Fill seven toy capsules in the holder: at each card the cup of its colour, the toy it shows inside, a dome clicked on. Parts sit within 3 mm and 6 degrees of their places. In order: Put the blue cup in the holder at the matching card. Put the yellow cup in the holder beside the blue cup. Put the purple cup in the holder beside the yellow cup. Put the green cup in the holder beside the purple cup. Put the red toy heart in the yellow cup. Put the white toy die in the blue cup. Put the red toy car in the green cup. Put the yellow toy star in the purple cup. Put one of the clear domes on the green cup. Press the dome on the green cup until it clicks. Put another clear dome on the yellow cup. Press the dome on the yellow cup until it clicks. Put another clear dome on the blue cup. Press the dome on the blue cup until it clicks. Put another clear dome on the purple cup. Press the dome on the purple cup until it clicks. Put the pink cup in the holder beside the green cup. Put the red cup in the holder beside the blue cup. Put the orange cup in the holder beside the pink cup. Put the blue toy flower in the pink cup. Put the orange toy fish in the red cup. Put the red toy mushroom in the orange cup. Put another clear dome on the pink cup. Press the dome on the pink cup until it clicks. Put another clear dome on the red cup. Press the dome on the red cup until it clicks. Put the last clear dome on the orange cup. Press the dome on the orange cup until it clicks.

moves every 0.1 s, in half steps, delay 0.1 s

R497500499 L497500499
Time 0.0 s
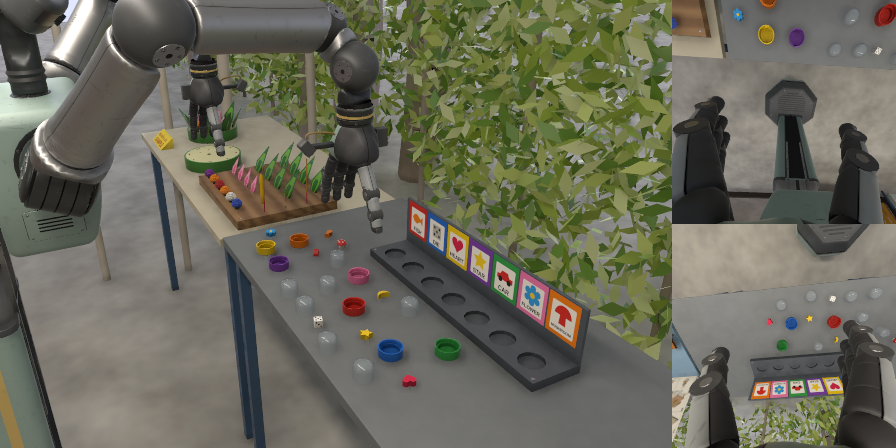C525 R503602491501600500457500590126t500425645i523574647m500574647r477574647e439524451 L424605593500600500542500409126t500576645i523426647m500426647r477426647e366522641

R497496499 L497496499
R497484499e501484502 L497484499e500484500
R497468499e502468499 L497468499e501468502
R497456499e501458502 L497456499e500458500
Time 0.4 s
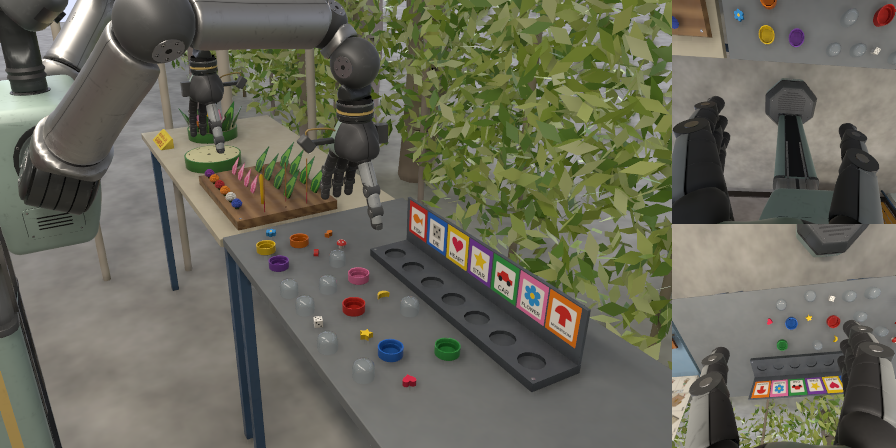C525 R503600491500600500457500591126t500425645i523574647m500574647r477574647e439522451 L424603593500600500542500409126t500576645i523426647m500426647r477426647e366520640

R497448499e496454505 L497448499e498454497
R497450499e498456504 L498452501e499456498
R497456499e501458502 L497458499e500460500
R498462501e501460502 L497462499e501460502
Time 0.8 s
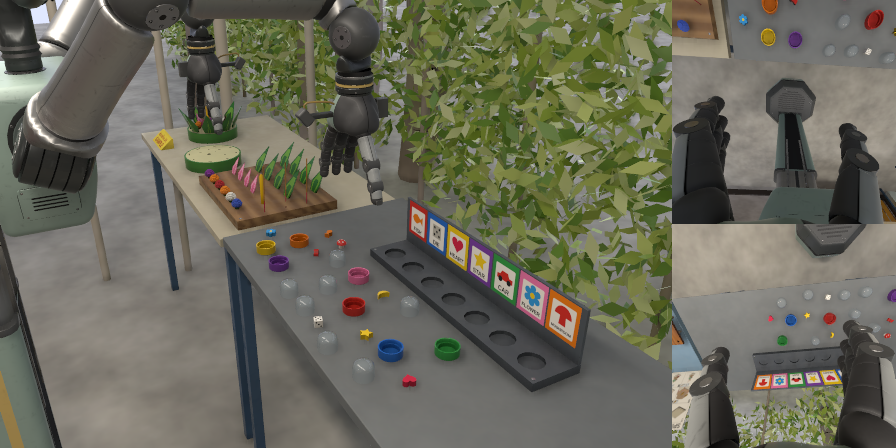C525 R502589491500600501457500591126t500425645i523574647m500574647r477574647e439512452 L424592593500600500542500409126t500576645i523426647m500426647r477426647e366510640

R498460501e501458502 L497462499e500460500
R497458499e500460500 L497460499e500460500
R497460499e500462500 L497462499e500462500
R497464499e502462499 L497464499e503462501
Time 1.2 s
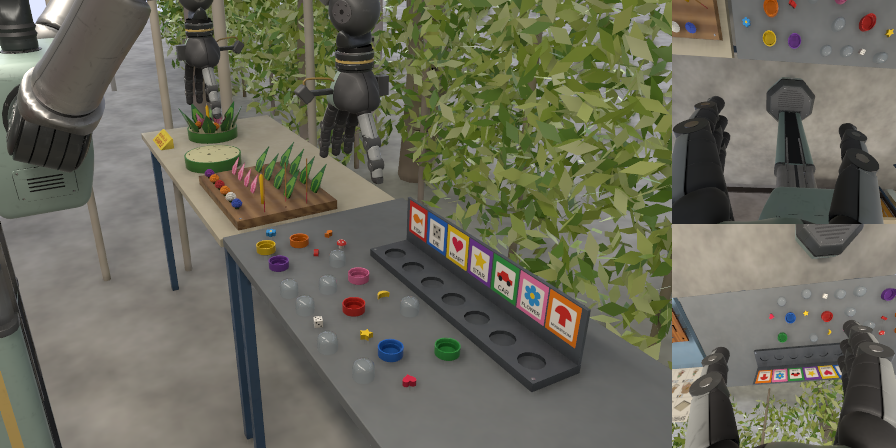C525 R503580491500600500457500591126t500425645i523574647m500574647r477574647e439503452 L424583593500600500542500409126t500576645i523426647m500426647r477426647e366502640

R497474499e505466497 L497474499e505466504
Re505482497 Le505480504
hold
L498500501
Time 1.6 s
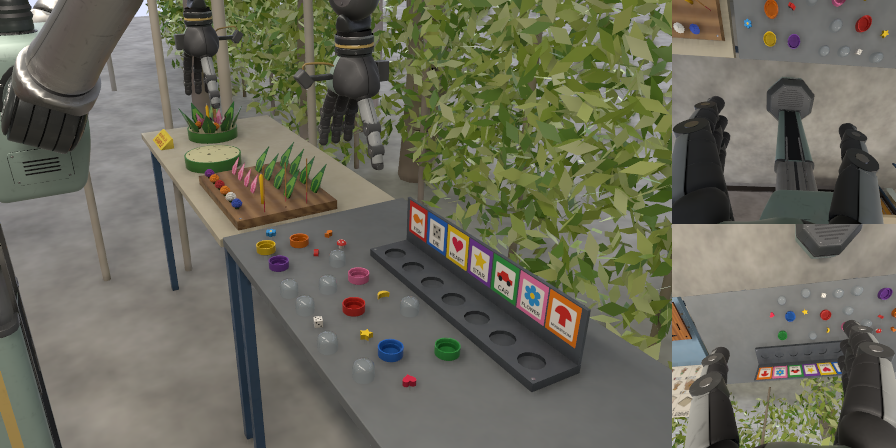C525 R503576491500600500457500591126t500425645i523574647m500574647r477574647e439497451 L424579593500600500542500409126t500576645i523426647m500426647r477426647e366495641

hold
hold
hold
B505497509
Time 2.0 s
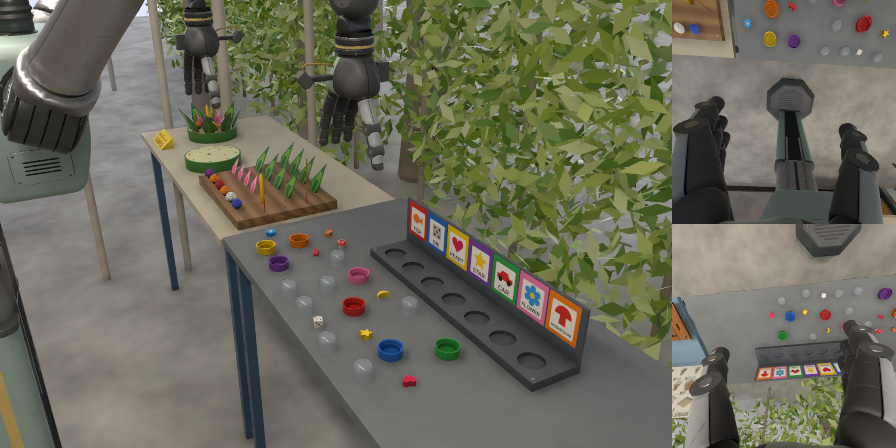C525 R503576491500600500457500591126t500425645i523574647m500574647r477574647e439497451 L424579593500600500542500409126t500576645i523426647m500426647r477426647e366495641

B515491525
B526485542
B535481554
B539480560
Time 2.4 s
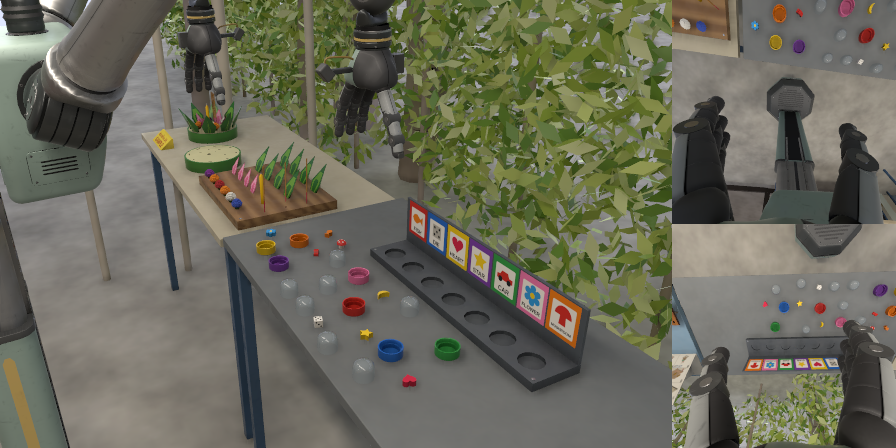C525 R513575505501600501449500586126t500425645i523574647m500574647r477574647e451497457 L426578599500600500550500413126t500576645i523426647m500426647r477426647e365495641

B539480561
B535481557
B527485546
B516491528
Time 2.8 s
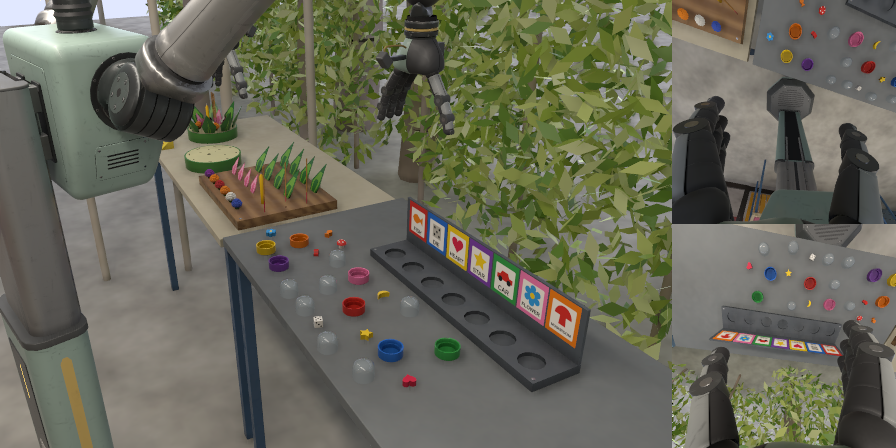C525 R535576536500600500435500576126t500425645i523574647m500574647r477574647e481497478 L432579613500600500565500424126t500576645i523426647m500426647r477426647e363495643

B507497511
hold
hold
hold
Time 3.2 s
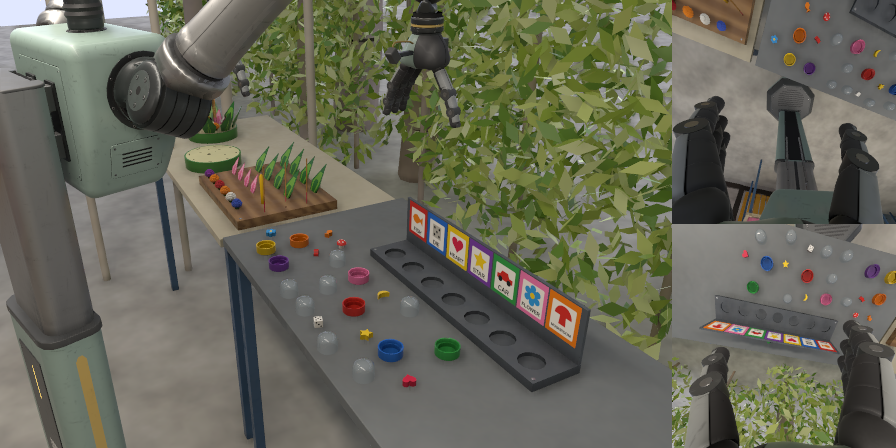C525 R537576541500600501432500574126t500425645i523574647m500574647r477574647e489497484 L432579615500600500567500426126t500576645i523426647m500426647r477426647e362495643

hold
hold
hold
hold
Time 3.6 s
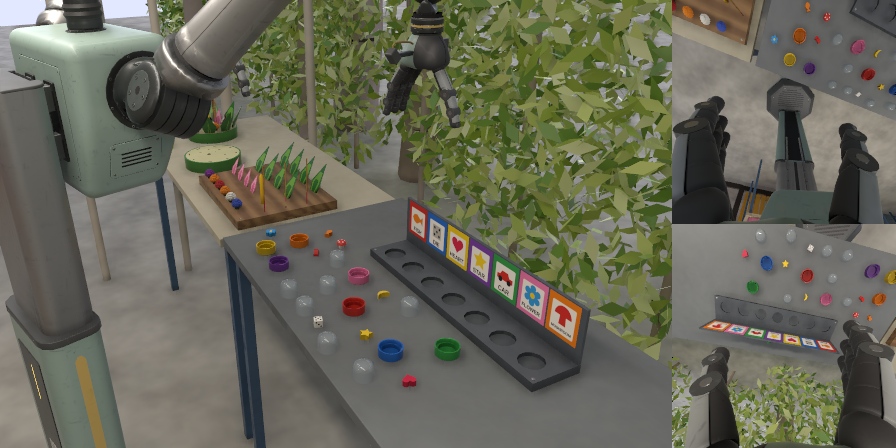C525 R537576542500600500432500574126t500425645i523574647m500574647r477574647e489497484 L432579615500600500567500426126t500576645i523426647m500426647r477426647e362495643

hold
hold
R501500494
R504498488501502497500
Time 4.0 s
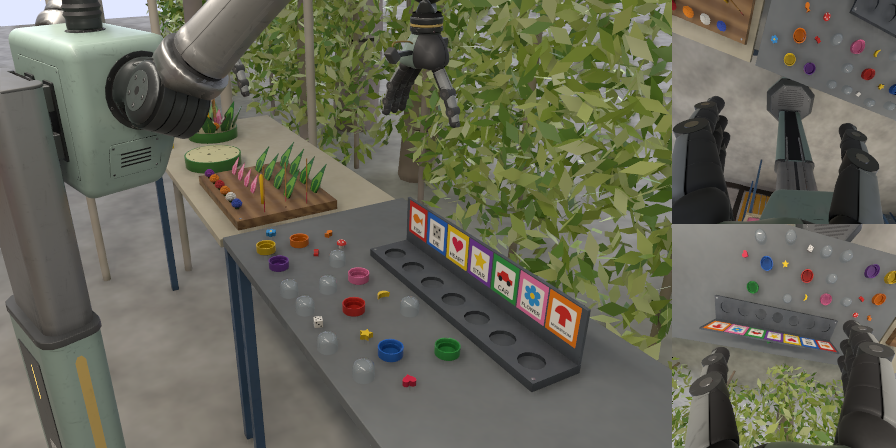C525 R537576541500600501432500574126t500425645i523574647m500574647r477574647e489497484 L432579615500600500567500426126t500576645i523426647m500426647r477426647e362495643

R507496478501506497500
R507494468501506497500e492496484
R512492461502508496500e487494477
R513492452502510496500e487496470
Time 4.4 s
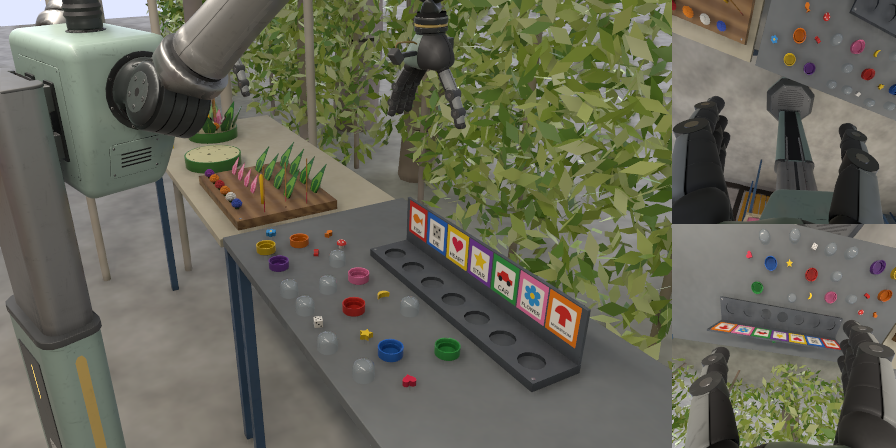C525 R539575536502600501435501576126t500425645i523574647m500574647r477574647e488497481 L432579615500600500567500426126t500576645i523426647m500426647r477426647e362495643

R515494447501512494500e486498466
R516496438501512494500e485500460
R514498432502514496500e482502456
R513500426504516495500e481504450
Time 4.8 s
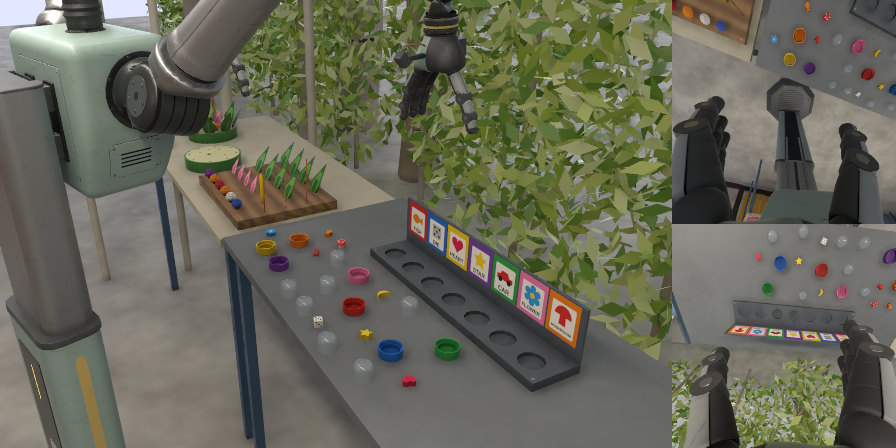C525 R543574524506600503442501582126t500425645i523574647m500574647r477574647e484496473 L432579615500600500567500426126t500576645i523426647m500426647r477426647e362495643

R510504423504516495500e478506447
R507510421505516497500e477510445
R501516420506516498500e478516443
R498522419507516500500e478520443
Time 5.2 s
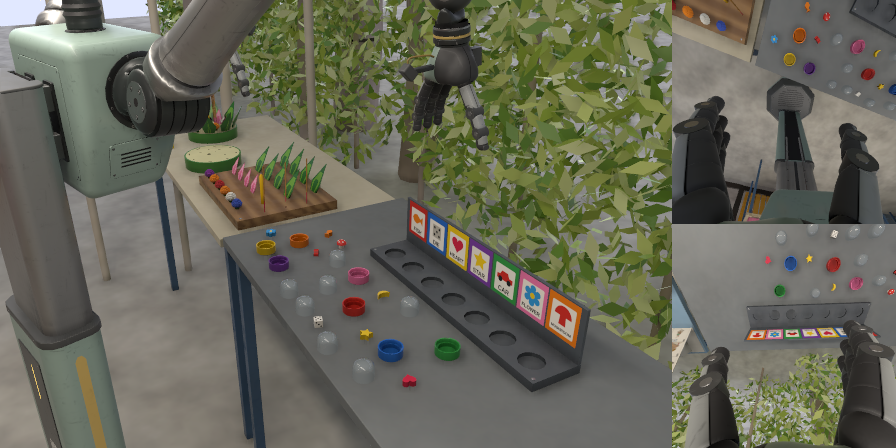C525 R545576507509599506453499588126t500425645i523574647m500574647r477574647e479498461 L432579615500600500567500426126t500576645i523426647m500426647r477426647e362495643

R493532422507516500500e478526443
R491540426508516502500e480532441
R486548432509516503500e481536443
R482556437508516504500e483542444
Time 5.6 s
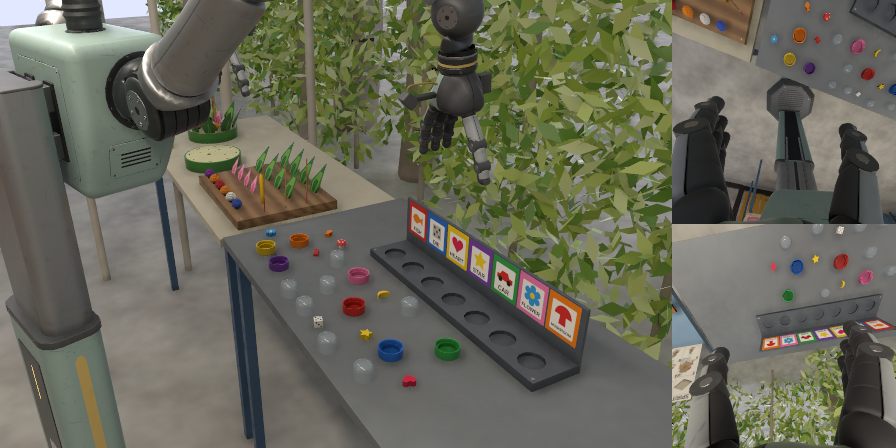C525 R544584491508599512464492593126t500425645i523574647m500574647r477574647e474504447 L432579615500600500567500426126t500576645i523426647m500426647r477426647e362495643

R481566443508516504500e485550445
R480572449506516505500e488556450
R477580455506514505500e493562454
R476584468504512507500e496564459
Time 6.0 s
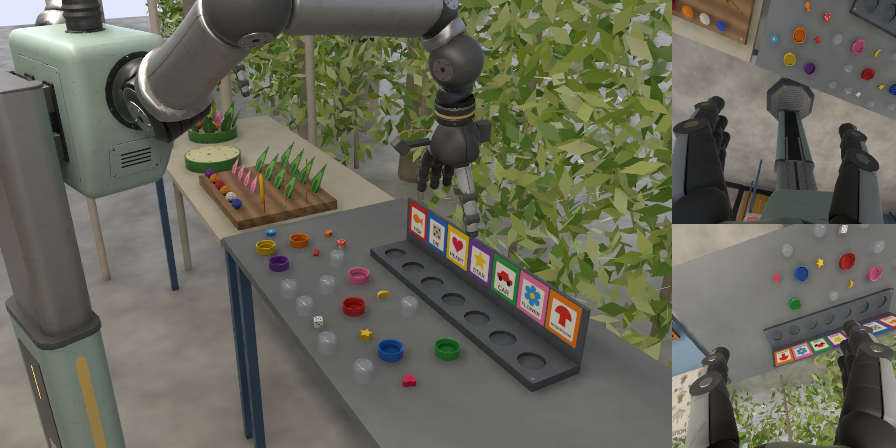C525 R541599479506598517476485596126t500425645i523574647m500574647r477574647e471515435 L432579615500600500567500426126t500576645i523426647m500426647r477426647e362495643

R472590480506512508500e502570464
R471590493504510509500e505568472
R468588507503506508500e512568482
R466586518501502509500e515566487
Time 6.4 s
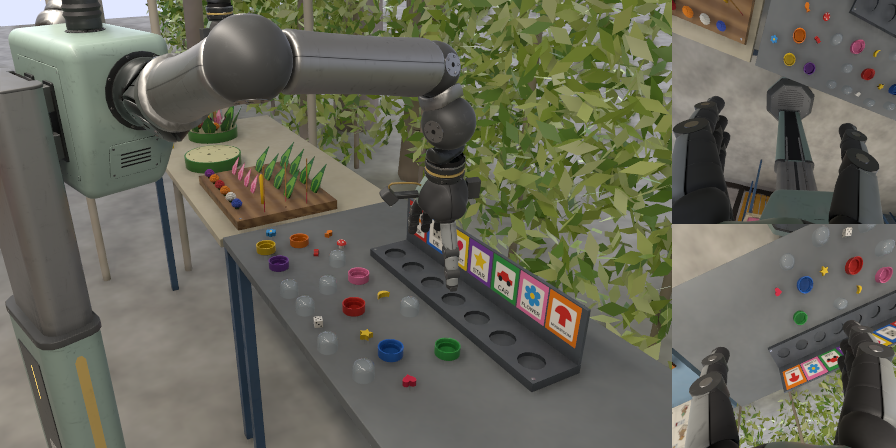C525 R535619476501598521485479597126t500425645i523574647m500574647r477574647e471530427 L432579615500600500567500426126t500576645i523426647m500426647r477426647e362495643

R468580527501498509500e521562495
R469576533500496507500e522560500
R471570539499496506500e521554503
R472562544498494504500e524550508
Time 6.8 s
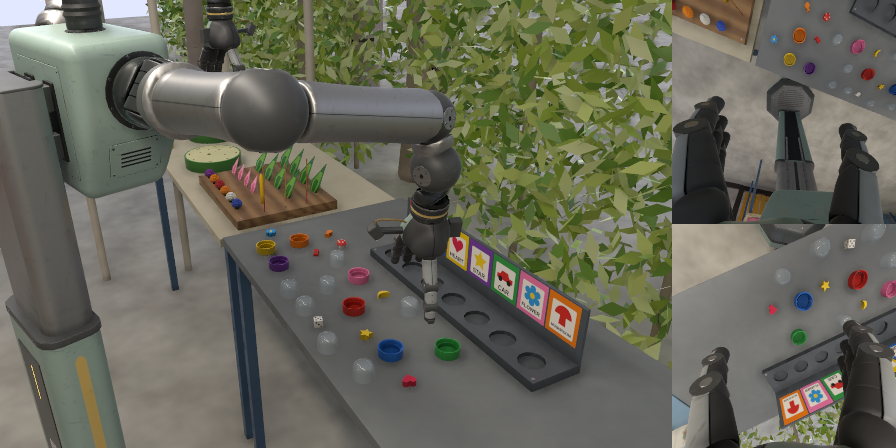C525 R529636483495598522484478596126t500425645i523574647m500574647r477574647e475544425 L432579615500600500567500426126t500576645i523426647m500426647r477426647e362495643

R473554545498490504500e529546514
R475548546497490502500e530540516
R476542543496490501500e528532517
R479534541496488498500e528526520
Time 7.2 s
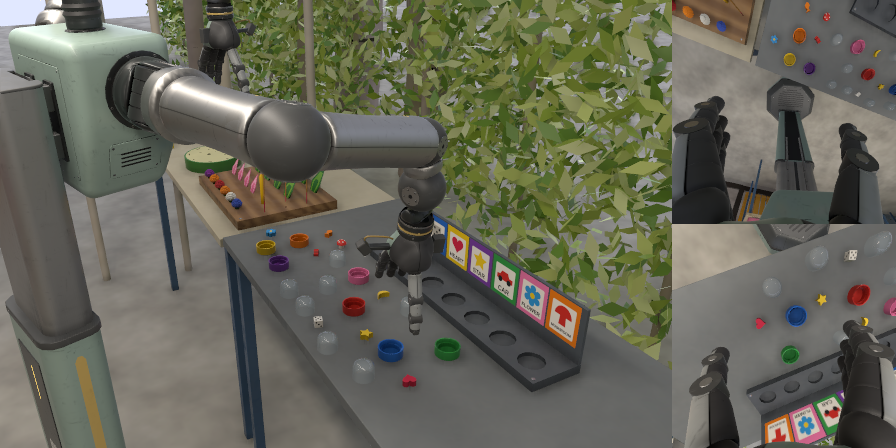C525 R524648493491598519478480595126t500425645i523574647m500574647r477574647e481554428 L432579615500600500567500426126t500576645i523426647m500426647r477426647e362495643

R483530536496488498500e527520523
R485524532495488496500e526516524
R487520528493488497500e526510524
R491516526493490497500e524508525
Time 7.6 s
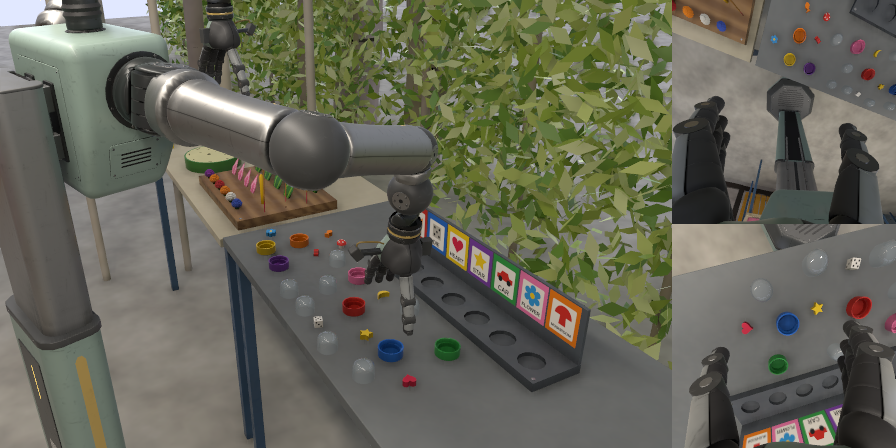C525 R521654501492599514469484594126t500425645i523574647m500574647r477574647e487559433 L432579615500600500567500426126t500576645i523426647m500426647r477426647e362495643

R493512522494492495500
R495510518494492495500
R495506513495492496500
R497504509495492496500
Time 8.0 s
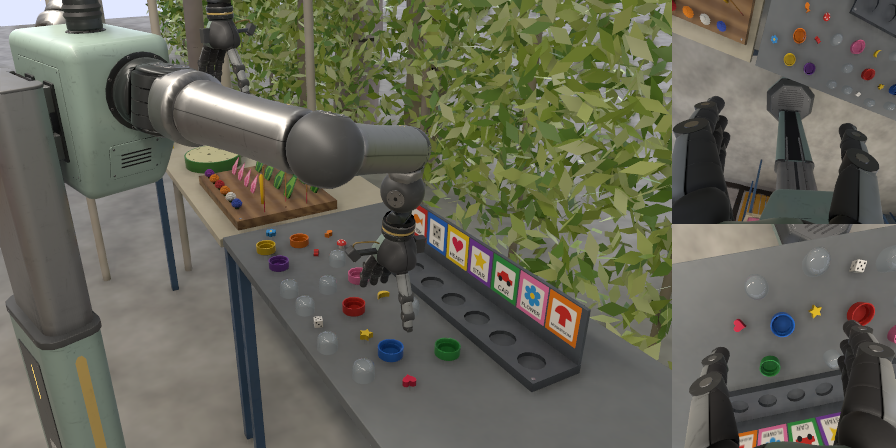C525 R520657505494599509463490592126t500425645i523574647m500574647r477574647e491560438 L432579615500600500567500426126t500576645i523426647m500426647r477426647e362495643

R498504508497492495500e511496512
R500502507497494495500
R499502506497496495500
hold
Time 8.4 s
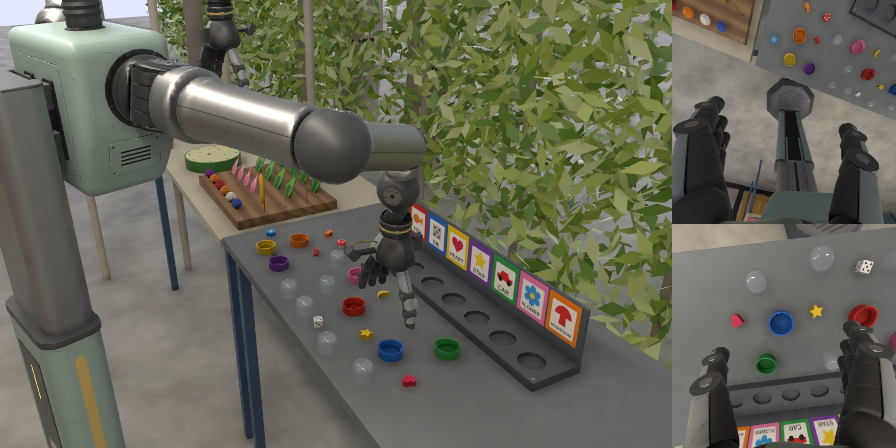C525 R520658507497600506458494590126t500425645i523574647m500574647r477574647e494560441 L432579615500600500567500426126t500576645i523426647m500426647r477426647e363494644

R498500501
L497500499
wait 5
R496498498
hold
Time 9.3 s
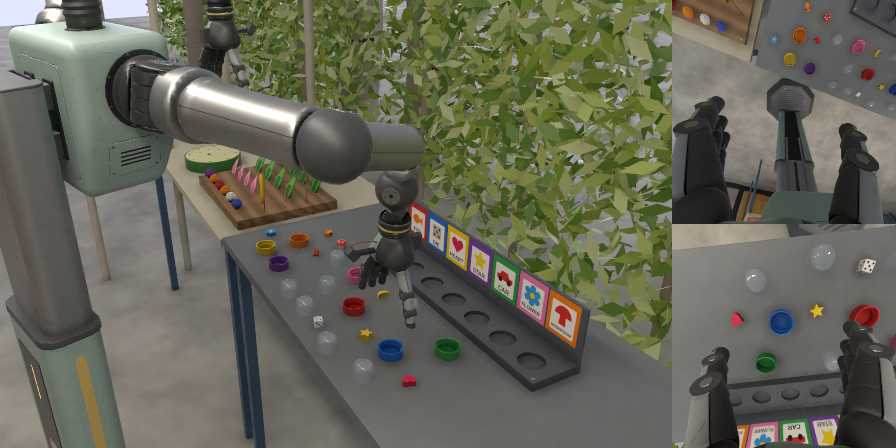C525 R520658507498600505457494590126t500425645i523574647m500574647r477574647e494560441 L432579615500600500567500426126t500576645i523426647m500426647r477426647e363494644

hold
hold
Le497492492
Le492484484
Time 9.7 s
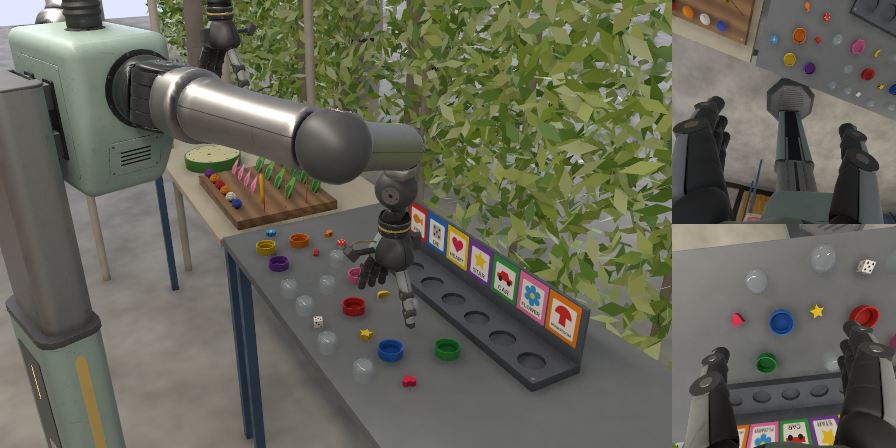C525 R520658507498600505457494590126t500425645i523574647m500574647r477574647e494560441 L432579615500600500567500426126t500576645i523426647m500426647r477426647e363494644

Le490478478
R497506499t500503500i500497500m500497500r500497500 L489500502e485482481
R497516499t500506500i500494500m500494500r500494500 L476500504
R497530499497498499500t500509500i500491500m500491500r500491500 L455500511
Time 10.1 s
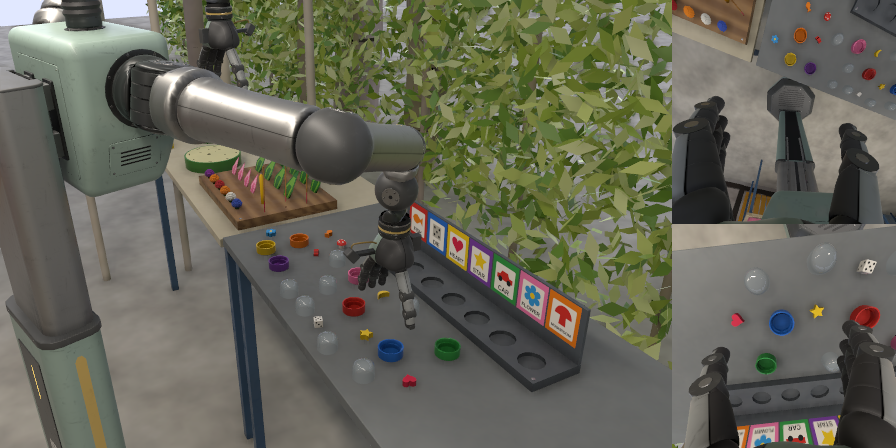C525 R520659507498600505457494590126t500426645i523572647m500572647r477572647e494560441 L431579615500600500567500426126t500576645i523426647m500426647r477426647e360490640

R497546499t500510500i500490500m500490500r500490500 L430500518
R496556501t500510500i500489500m500489500r500489500 L412500524
R494556499t500508500i500489500m500489500r500489500 L403500525e405520516
R496544498t500506499i500489499m500489499r500489499 L401500526e401526511
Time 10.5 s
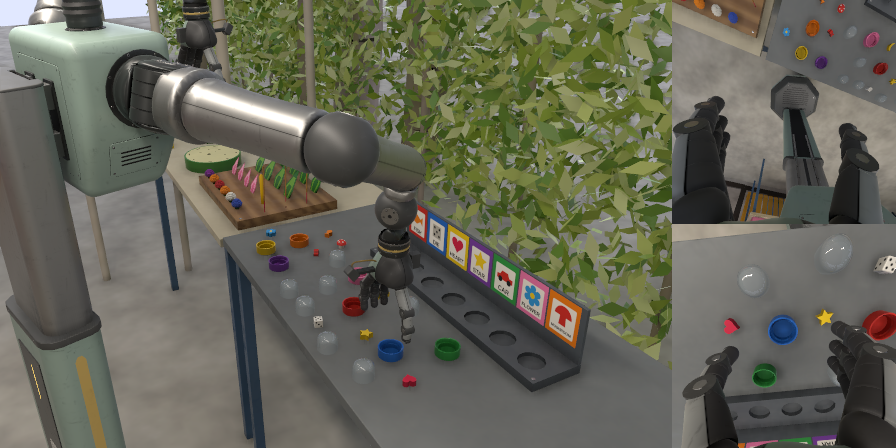C525 R520669507497600504457495590104t500438646i523559647m500559647r477559647e496563444 L416579620500600500567500426126t500576645i523426647m500426647r477426647e346493644

R498530497t500506499i500489499m500489499r500489499 L401502526e401534511
R499516498t500506500i500489500m500489500r500489500 L405502524e407540510
R498506501t500508499i500494500m500494500r500494500 L414500522e418540505
Rt500509499i500494500m500494500r500494500 L432500517e440538504
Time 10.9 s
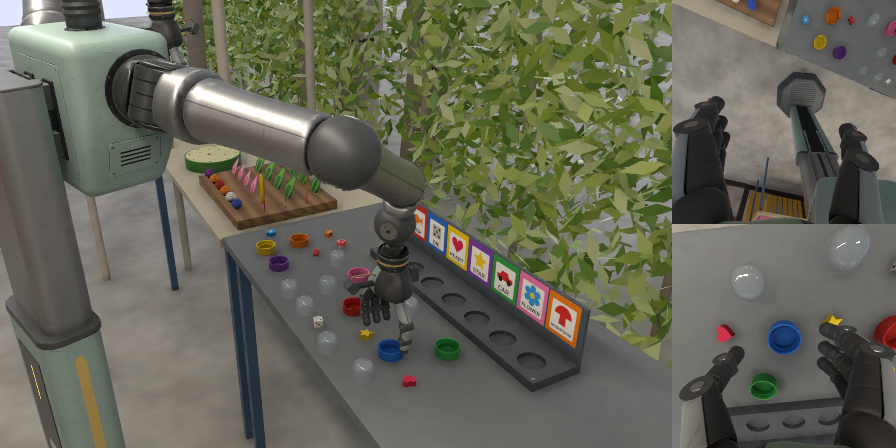C525 R520675507498600504457495590085t500444645i523546646m500546646r477546646e498565446 L395579626501600500567499426126t500576645i523426647m500426647r477426647e324501647

R497500499t500510500i500495500m500495500r500495500 L455498511e465532509
Rt500510500 L476498507e485520510
Rt500507500i500495500m500495500r500495500 L491498504498498501500
Rt500498500i500499500m500499500r500499500
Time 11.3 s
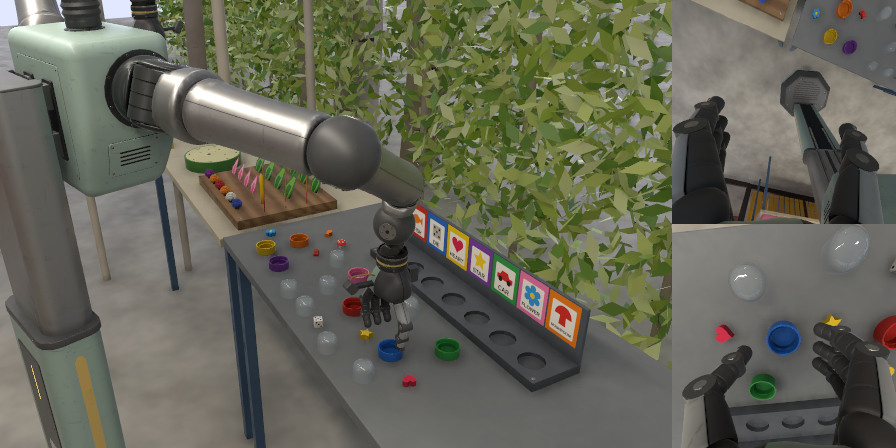C525 R520675507498600504457495590069t500454645i523541646m500541646r477541646e498565446 L386578628500600500567499426126t500576645i523426647m500426647r477426647e314508648

Rt500499500
Rt500502500
Rt500516499i500493500m500493500r500493500
Rt500501500i500501500m500501500r500501500
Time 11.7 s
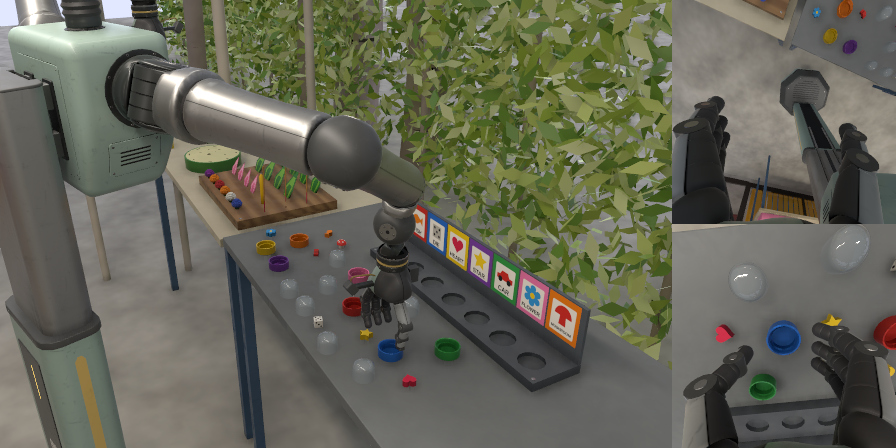C525 R520675507498600504457495590067t500455645i523540646m500540646r477540646e498565446 L387578628500600499568499426126t500576645i523426647m500426647r477426647e314508649

Rt500502500i500500501m500500501r500500501
Rt500496500i500503500m500503500r500503500
Ri500502500m500502500r500502500
hold
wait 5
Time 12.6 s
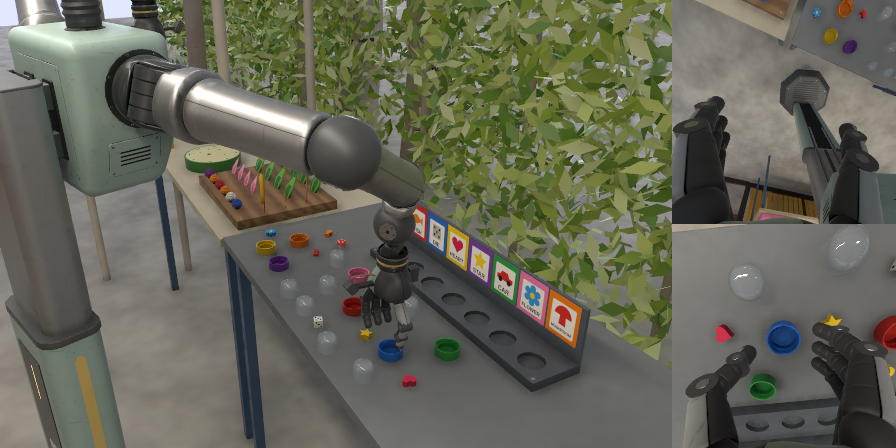C525 R520675507498600504457495590065t500458645i523540647m500540647r477540647e498565446 L387578628500600499568499426126t500576645i523426647m500426647r477426647e315508649

R503510501
R505524504
R504536502
R503540501t500502500i500498500m500498500r500498500
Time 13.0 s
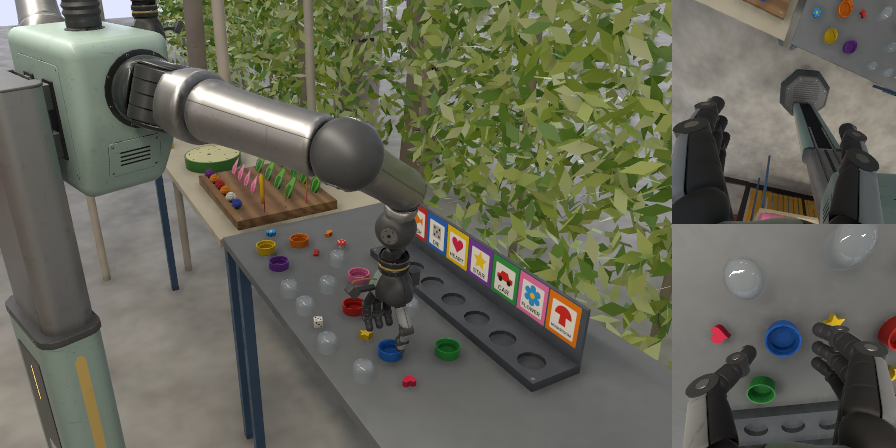C525 R521679508498600504457495590065t500458645i523540647m500540647r477540647e499566448 L387578628500600499568499426126t500576645i523426647m500426647r477426647e315508649

R500532500t500505500i500495500m500495500r500495500
R499522498t500509500i500491500m500491500r500491500
R499512498t500511500i500489500m500489500r500489500
Rt500512500i500488500m500488500r500488500
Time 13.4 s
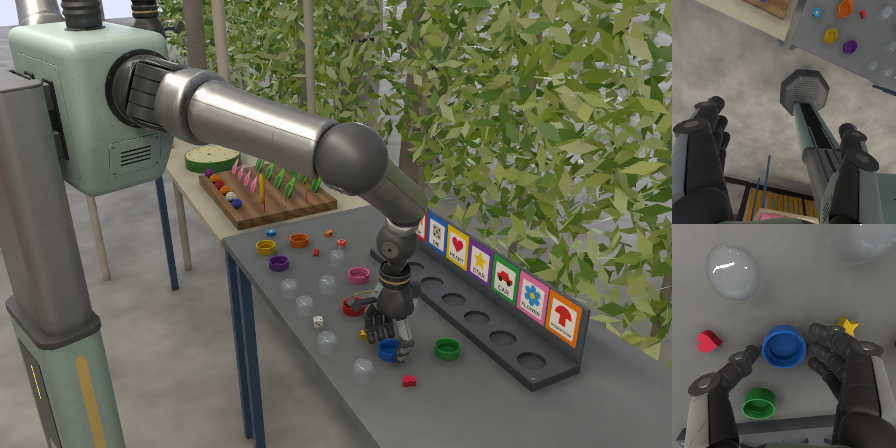C525 R521685508498600504457495590054t500463645i523535647m500535647r477535647e500568450 L387578628500600499568499426126t500576645i523426647m500426647r477426647e315508649

Rt500502500i500499500m500499500r500499500
Rt500503499i500500499m500498499r500500499
Rt500506498i500500499m500496498r500500499
Rt500507498m500495498
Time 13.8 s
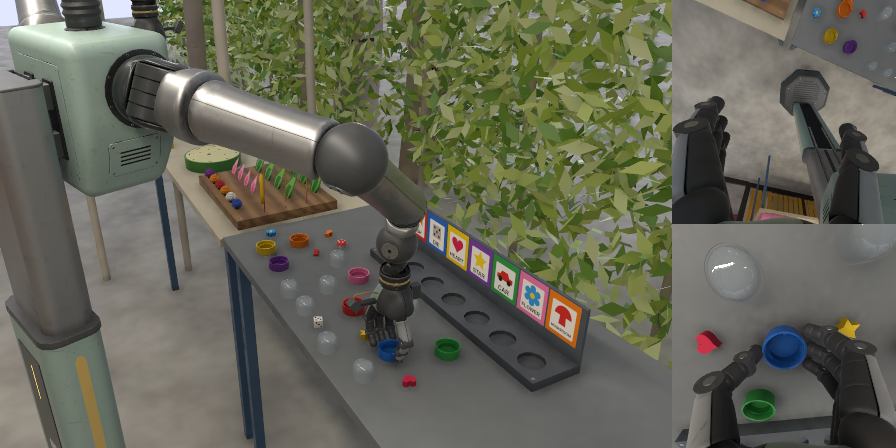C525 R521685508498600504457495590048t500467645i523529646m500532647r477529646e500568450 L387578628500600499568499426126t500576645i523426647m500426647r477426647e315508649

R498496501t500508499i500496500m500492499r500496500
R498484501t500507499
R501468504m500491499
R506450523t500507499i500498500m500489499r500498500
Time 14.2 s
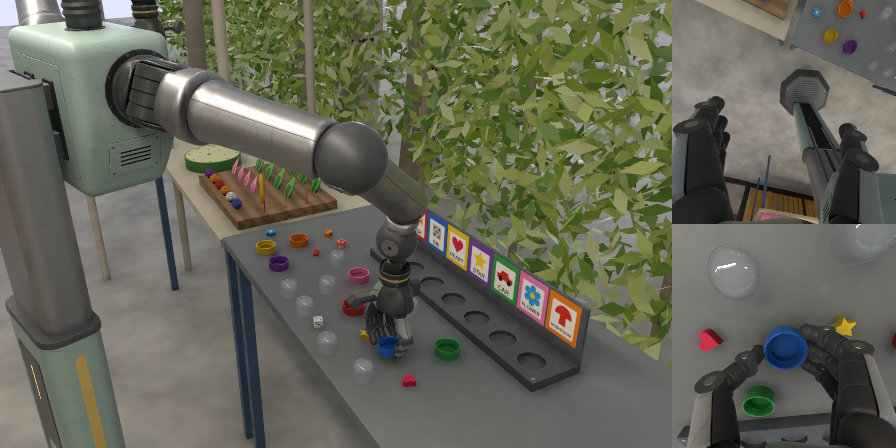C525 R521683508498600504457495590046t500470644i523526646m500533647r477526646e500568450 L387578628500600499568499426126t500576645i523426647m500426647r477426647e315508649

R509442545m500489498r500497499
R517452571
R522468589e537506569
R524484595e540508584
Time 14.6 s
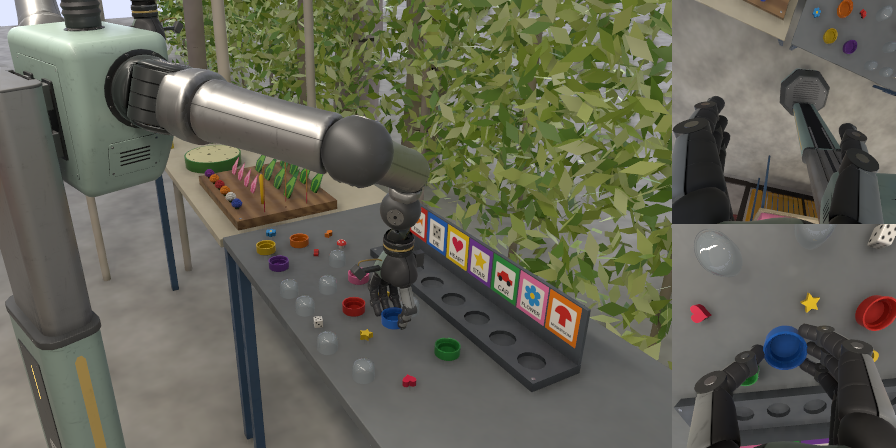C525 R524672520498600504457495590045t500469645i523525646m500532647r477525646e502567454 L386578628500600499568499426126t500576645i523426647m500426647r477426647e315508649

R525492597e536512589
R524498595t500509498r500499500e531514592
R522500596e525512594
R524502600e519510596
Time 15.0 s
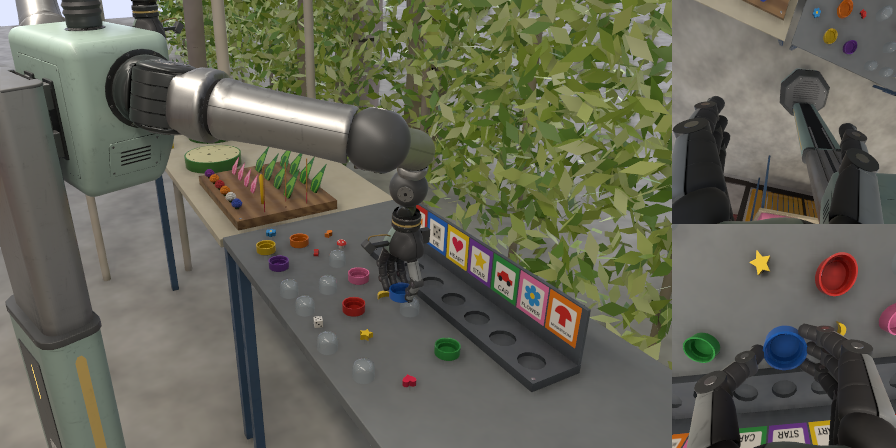C525 R530670541498600504457496590045t500469645i523525646m500532647r477525646e510569472 L387578628500600499568499426126t500576645i523426647m500426647r477426647e315508649

R525502597
R524502595
R522502596
R522504596
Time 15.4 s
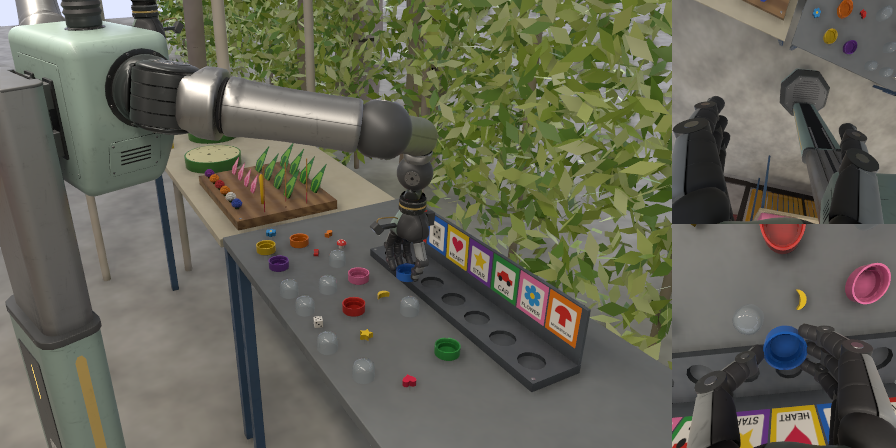C525 R536670563497600504456496590045t500469645i523525646m500532647r477525646e514571494 L387578629500600499568499426126t500576645i523426647m500426647r477426647e314508649

R522504596
R521506585
R518508573
R512510550
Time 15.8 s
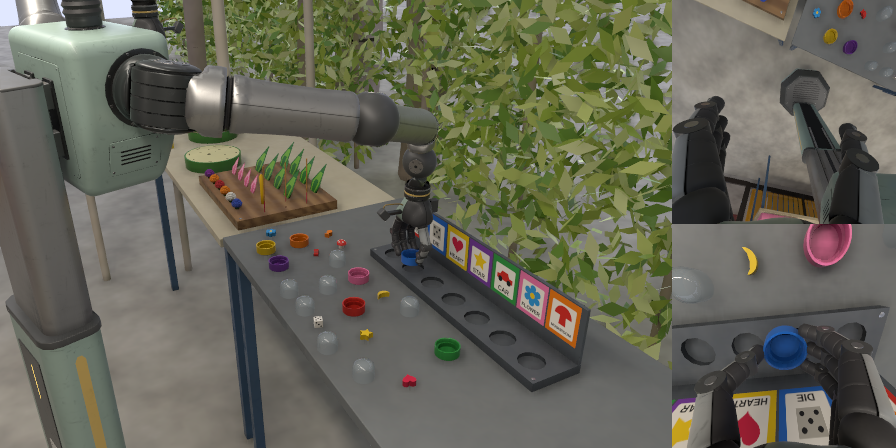C525 R541672583497600504457496590045t500469645i523525646m500532647r477525646e511574518 L387578629500600499568499426126t500576645i523426647m500426647r477426647e314508649

R507510524
R503508508
hold
hold
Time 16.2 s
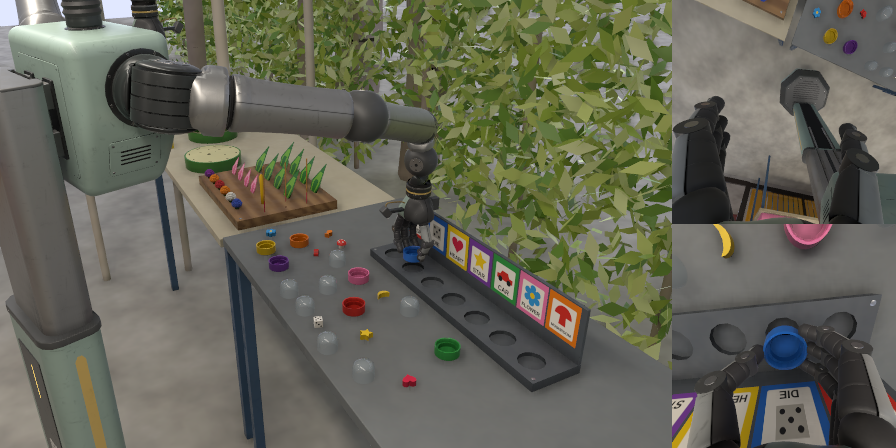C525 R543673589498600504457496590045t500469645i523525646m500532647r477525646e507575529 L386578629500600499568499426126t500576645i523426647m500426647r477426647e314508649

hold
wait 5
R501500497
hold
hold
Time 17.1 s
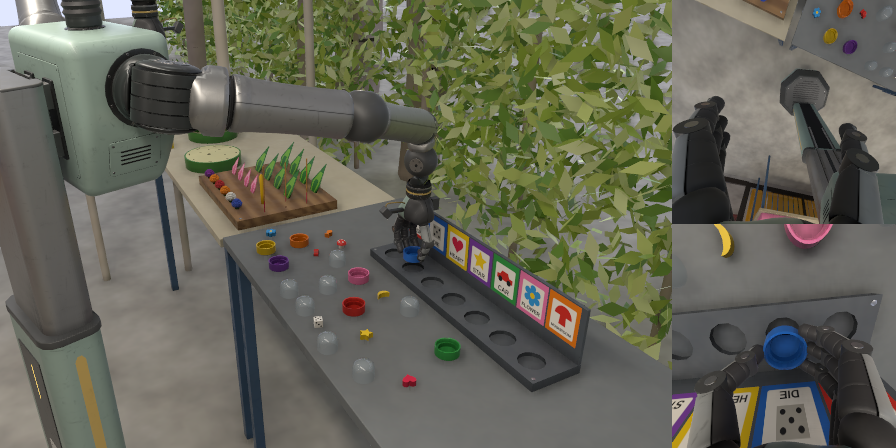C525 R543673589498600504457496590045t500469645i523525646m500532647r477525646e507575528 L386578629500600499568499426126t500576645i523426647m500426647r477426647e314508649

hold
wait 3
R496510498
R495522496
R496530498
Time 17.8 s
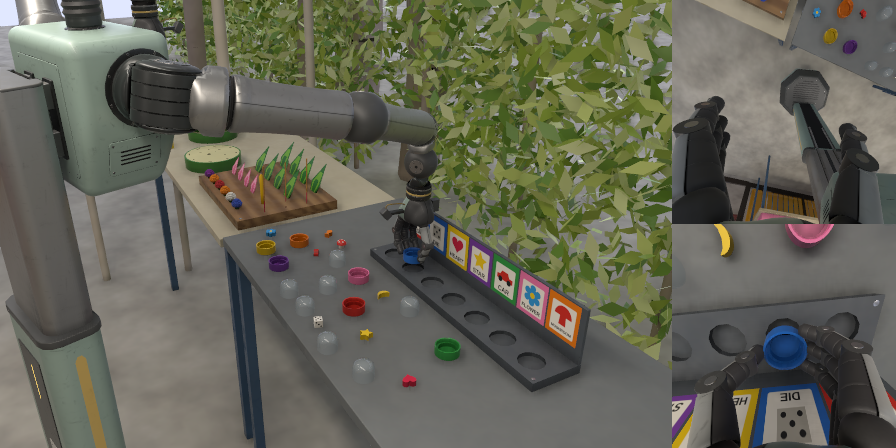C525 R543675588498600504457496590045t500469645i523525646m500532647r477525646e507576528 L386578629500600499568499426126t500576645i523426647m500426647r477426647e314508649

R499530498t500506499m500492499r500499500
R499526498t500502500m500497500r500499500
R498518497t500499500i500501500m500501500r500501500
R497508499
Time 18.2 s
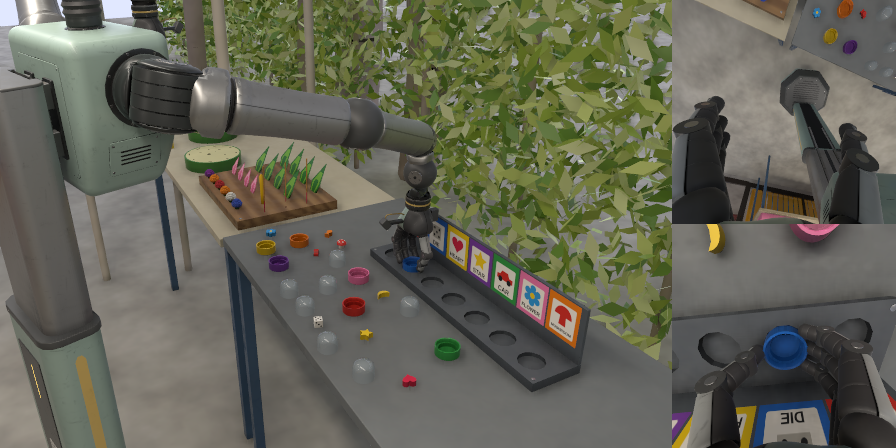C525 R542681588498600504457496590046t500469645i523525646m500533647r477525646e505579531 L387578629500600499568499426126t500576645i523426647m500426647r477426647e314508649

R497504499t500499500i500502500m500501500r500501500
Rt500499500i500502500r500502500
R497504499t500497500i500504500m500503500r500503500
Rt500492500i500509500m500507499r500509500
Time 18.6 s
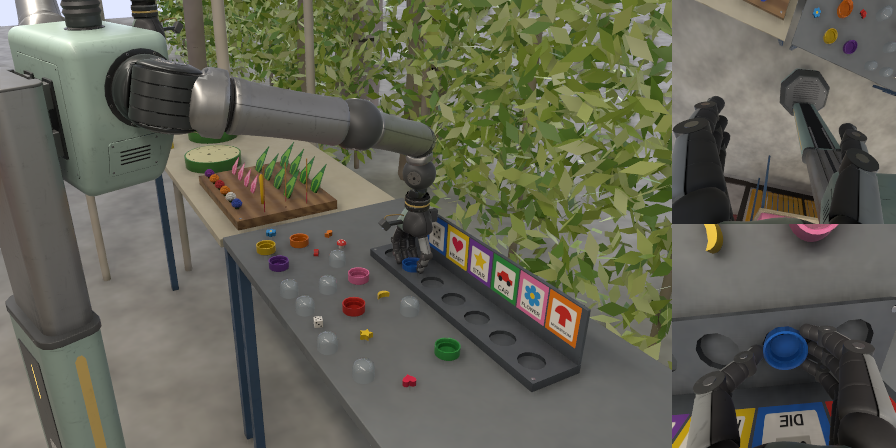C525 R542681589498600504457496590049t500468645i523527646m500534647r477527646e505580531 L386578629500600499568499426126t500576645i523426647m500426647r477426647e314508649

Rt500490500i500510500r500509500
Rt500490500m500503499r500508500
Rt500491500m500499500
R499500496
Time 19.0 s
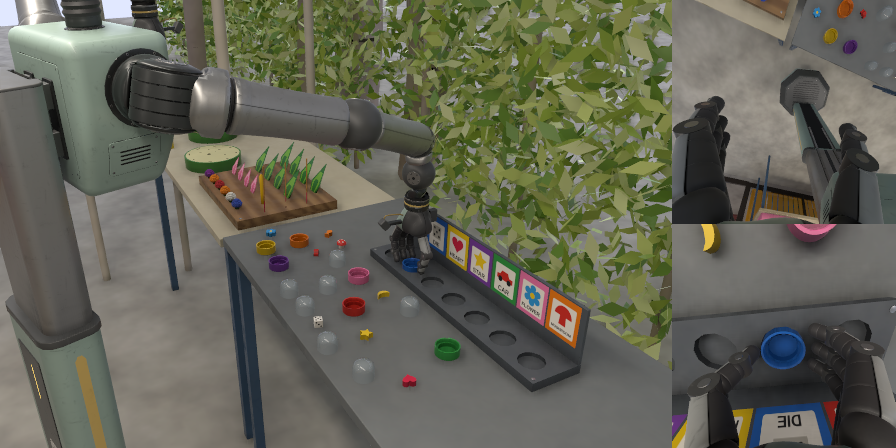C525 R542681589498600504456496590061t500461644i523536646m500540646r477536646e505580531 L386578629500600499568499426126t500576645i523426647m500426647r477426647e314508649

R499486496t500494501m500498501
R493470500t500493500i500503500m500501500r500503500
R465462512t500499500m500502500r500504500
R434466523t500502500e513480479
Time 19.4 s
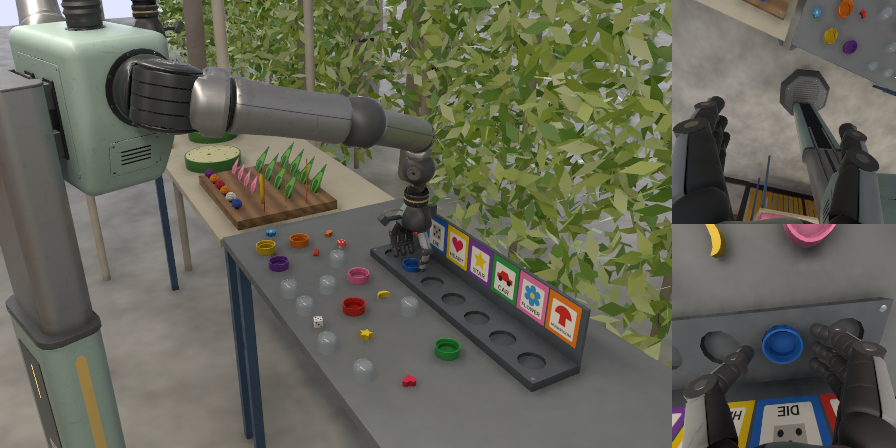C525 R541677589498600504457496590067t500454645i523538646m500539647r477538646e506578530 L387578629500600499568499426126t500576645i523426647m500426647r477426647e314508649

R415476531t500504500e507484488
R407486534
R401494536
R401498536501502502500
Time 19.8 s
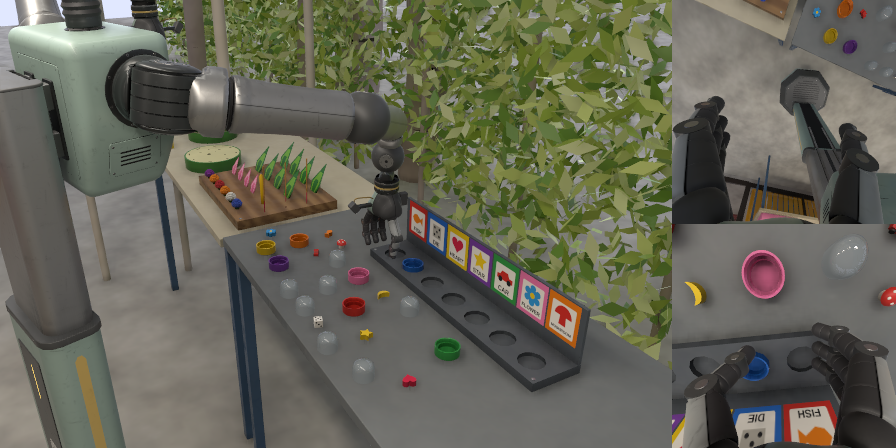C525 R522673596498600504457496590066t500457645i523540646m500540647r477541646e508575527 L386578629500600499568499426126t500576645i523426647m500426647r477426647e314509649

R403500535
R403498535
R403498535
R403500535e479498543
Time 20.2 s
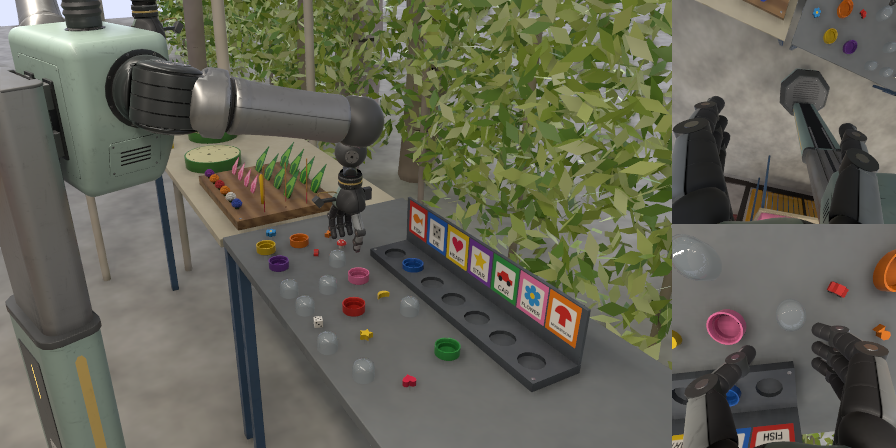C525 R501672604498600504457495590065t500457645i523540646m500540647r477541646e505578531 L386578629500600499568499426126t500576645i523426647m500426647r477426647e314508649

R403498535e478486549
R405498535
R404500534
R401500536501500502500e462500555
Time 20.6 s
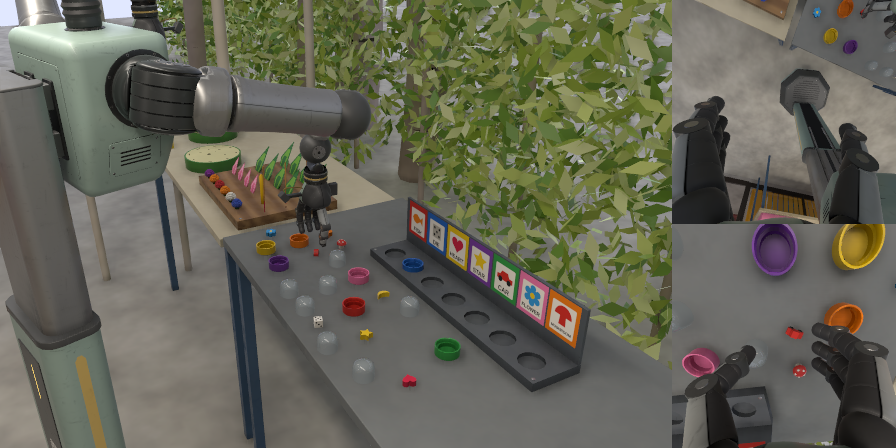C525 R479672613498600504457496590065t500457645i523540646m500540647r477541646e500578542 L386578629500600499568499426126t500576645i523426647m500426647r477426647e314509649

R404500536e459492557
R407502534e455496555
R414506530
R425508525
